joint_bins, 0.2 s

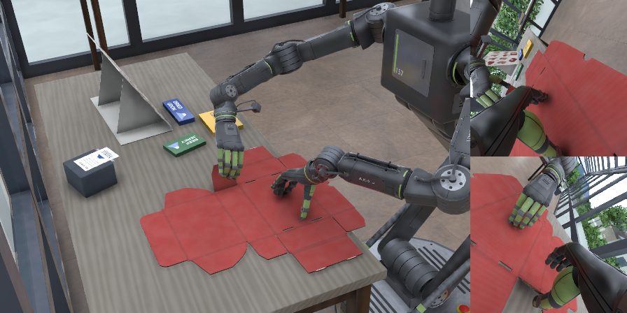R joints 64 32 -66 65 101 -56 -75, 605 -116 67, 29 11 -95, 2 99 12, 62, tips 15 0 125, 21 77 126, 4 76 125, -12 76 122, -28 90 109. L joints 54 36 -72 98 71 -48 -42, 479 41 13, 32 -3 -95, 0 100 -2, 96, tips 12 14 121, 21 -108 123, 4 -106 125, -13 -107 122, -28 -104 102. Torso joints 388. Base. Camera 1037 1166 975, -28 -80 -54, -93 37 -7

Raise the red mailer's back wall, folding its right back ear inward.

133 126 121 131 116 128 141 149 128 128 128 128 125 128 128 125 128 128 125 128 128 128 128 128 128 128 128 128 128 128 243 128 128 128 128 128 128 128 127 128 128 128 128 128 128 128 128 128 128 128
